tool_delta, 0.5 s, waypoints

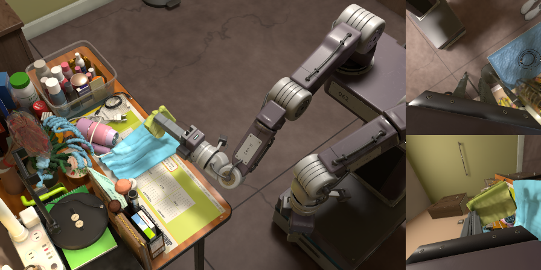R -120 1033 780, -77 -15 62, -9 99 12, 0. L 221 1041 451, 0 100 0, -16 0 -99, 30. Camera 1905, 0 82 57, 100 0 0

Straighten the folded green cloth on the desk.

R500500499501500500501 L500500500500500500500
